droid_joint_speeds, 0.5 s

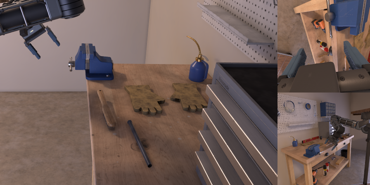R joints 39 106 -96 132 74 -101 45, 756 40 1017, 41 -41 -82, 61 -55 58, 94. Torso joints 303. Camera -250 -1123 1571, 75 50 -44, 58 -81 8

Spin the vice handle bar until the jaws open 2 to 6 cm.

[-0.45, -0.05, -0.57, -0.32, -0.41, -0.02, 0.31, 0.00, 0.001]
